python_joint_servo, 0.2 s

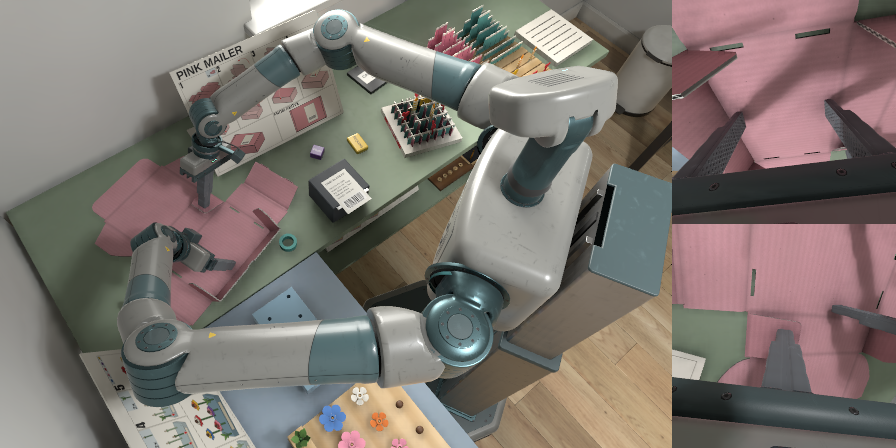R joints 88 12 -110 67 -73 53 -121, 723 27 38, 5 33 -94, 16 93 34, 0. L joints 93 33 -122 86 -58 45 -66, 638 138 19, -7 -42 -90, 99 -17 0, 108. Torso joints 685. Base. Camera 162 520 1185, 17 -44 -88, -91 -41 3
right.servo_j([1.534, 0.212, -1.920, 1.175, -1.277, 0.922, -2.113])
right.gripper.move(0.000)
left.servo_j([1.622, 0.583, -2.136, 1.504, -1.012, 0.793, -1.148])
left.gripper.move(0.108)
torso.move(0.685)
base.move(0.000, 0.000, 0.000)

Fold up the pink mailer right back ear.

right.servo_j([1.510, 0.199, -1.922, 1.150, -1.285, 0.909, -2.122])
left.servo_j([1.609, 0.577, -2.141, 1.497, -1.018, 0.785, -1.151])
base.move(0.000, 0.000, 0.001)
